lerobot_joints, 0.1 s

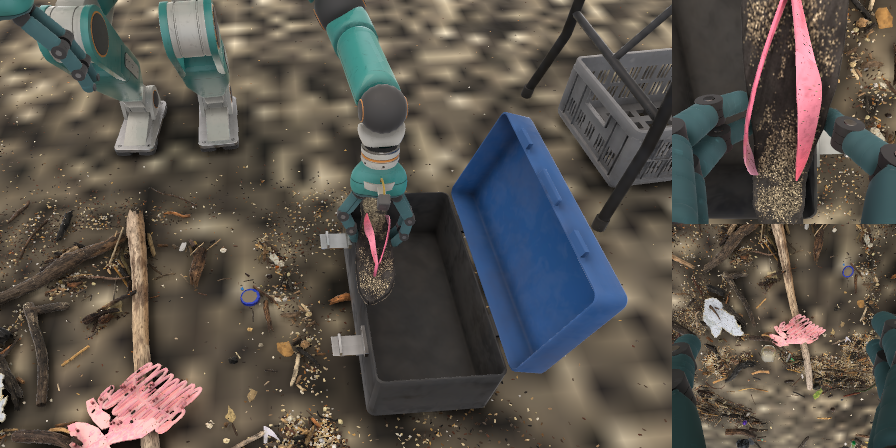R joints 114 44 -49 108 80 -112 -7, 540 -40 505, 0 0 -100, 0 100 0, 126, tips 0 -75 146, 12 74 147, -12 74 147. L joints 49 34 17 85 29 -82 80, 569 419 184, 21 -2 -98, -11 -99 0, 50, tips 0 36 145, 12 -33 146, -12 -30 146. Torso joints 24. Camera 1176 293 908, -66 6 -75, 9 100 0
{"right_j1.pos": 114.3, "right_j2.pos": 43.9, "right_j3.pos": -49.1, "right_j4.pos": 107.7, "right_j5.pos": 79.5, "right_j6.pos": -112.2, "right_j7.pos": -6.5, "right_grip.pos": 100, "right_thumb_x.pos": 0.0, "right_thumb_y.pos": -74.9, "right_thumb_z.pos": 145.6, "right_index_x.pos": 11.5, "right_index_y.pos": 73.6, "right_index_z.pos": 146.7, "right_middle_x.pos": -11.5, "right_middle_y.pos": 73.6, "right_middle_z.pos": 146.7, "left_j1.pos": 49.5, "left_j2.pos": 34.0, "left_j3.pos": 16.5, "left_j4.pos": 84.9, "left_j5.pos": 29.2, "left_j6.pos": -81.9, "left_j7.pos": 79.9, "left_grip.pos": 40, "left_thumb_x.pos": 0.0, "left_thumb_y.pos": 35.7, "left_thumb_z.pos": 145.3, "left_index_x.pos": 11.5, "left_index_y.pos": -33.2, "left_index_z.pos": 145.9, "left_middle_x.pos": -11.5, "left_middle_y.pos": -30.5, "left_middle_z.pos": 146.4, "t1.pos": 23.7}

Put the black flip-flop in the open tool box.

{"right_j1.pos": 114.3, "right_j2.pos": 43.9, "right_j3.pos": -49.1, "right_j4.pos": 107.7, "right_j5.pos": 79.5, "right_j6.pos": -112.2, "right_j7.pos": -6.5, "right_grip.pos": 100, "right_thumb_x.pos": 0.0, "right_thumb_y.pos": -74.9, "right_thumb_z.pos": 145.6, "right_index_x.pos": 11.5, "right_index_y.pos": 73.6, "right_index_z.pos": 146.8, "right_middle_x.pos": -11.5, "right_middle_y.pos": 73.6, "right_middle_z.pos": 146.8, "left_j1.pos": 49.8, "left_j2.pos": 36.1, "left_j3.pos": 20.4, "left_j4.pos": 80.2, "left_j5.pos": 30.0, "left_j6.pos": -81.0, "left_j7.pos": 80.4, "left_grip.pos": 28, "left_thumb_x.pos": 0.0, "left_thumb_y.pos": 24.5, "left_thumb_z.pos": 143.3, "left_index_x.pos": 11.5, "left_index_y.pos": -25.4, "left_index_z.pos": 144.4, "left_middle_x.pos": -11.5, "left_middle_y.pos": -20.7, "left_middle_z.pos": 144.4, "t1.pos": 23.7}
